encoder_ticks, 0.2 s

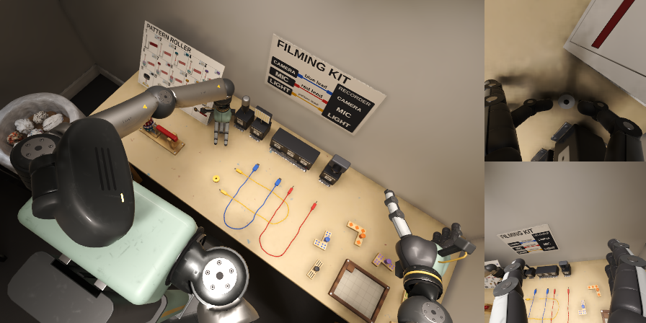R joints 87 133 -57 128 -42 20 -154, 399 -537 600, 92 9 -39, 2 -98 -20, 126, tips 0 -75 145, 23 74 147, 0 74 147, -23 74 147. L joints 72 -2 -125 26 -57 21 -24, 647 129 9, -1 0 -100, 90 44 -1, 34, tips 0 26 129, 23 -99 133, 0 -25 130, -23 -101 130. Torso joints 854. Base. Camera 64 -264 1217, 36 17 -92, 52 -86 4
3042,3557,1397,3505,1570,2276,296,126,0,-75,145,23,74,147,0,74,147,-23,74,147,2871,2022,623,2340,1395,2289,1773,34,0,26,129,23,-99,133,0,-25,130,-23,-101,130,854,0,0,2048

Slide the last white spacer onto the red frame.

3042,3557,1397,3505,1570,2277,296,126,0,-75,145,23,74,147,0,74,147,-23,74,147,2859,2004,599,2304,1405,2314,1774,17,0,17,129,23,-103,128,0,-15,130,-23,-103,129,854,0,0,2048
